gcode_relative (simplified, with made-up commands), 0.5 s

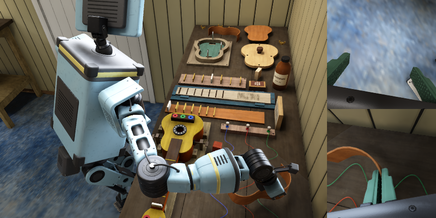R 301 -777 961, 43 -24 -87, -48 -88 0, 4. L 260 272 361, 38 -36 -85, -70 -72 -1, 110. Base. Camera -246 -995 1825, 39 64 -66, 80 -59 -10

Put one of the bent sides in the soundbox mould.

T1 G91 G1 X14.5 Y31.6 Z84.4 A0.0 B0.0 C3.5 S0.3
